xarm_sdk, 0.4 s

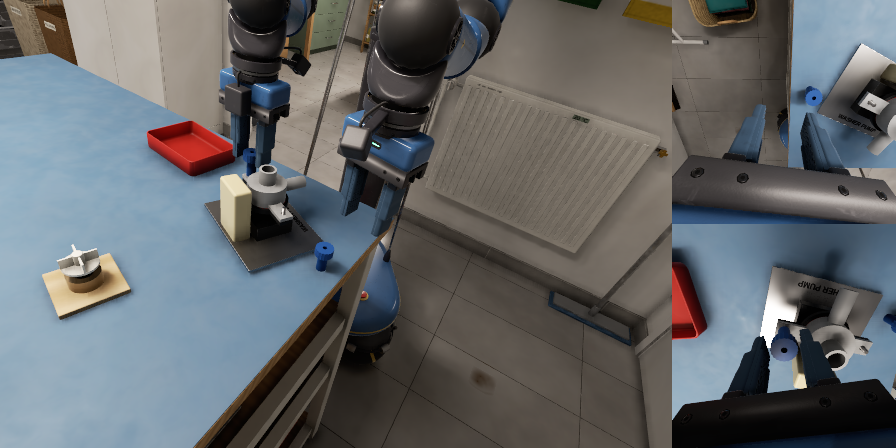R 558 -31 113, 0 0 -100, 11 99 0, 36. L 630 192 137, 0 0 -100, -28 -96 0, 42. Base. Camera 1025 274 418, -76 -23 -61, -41 90 17
right.set_servo_cartesian([558.2, -30.8, 112.8, 179.9, 0.2, 173.7])
right.set_gripper_position(329)
left.set_servo_cartesian([630.2, 192.1, 137.5, -179.9, -0.1, -16.2])
left.set_gripper_position(377)
base.move(0.0, 0.0, 0.0)

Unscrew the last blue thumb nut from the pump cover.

right.set_servo_cartesian([557.8, -30.7, 112.9, 179.8, -0.2, 118.5])
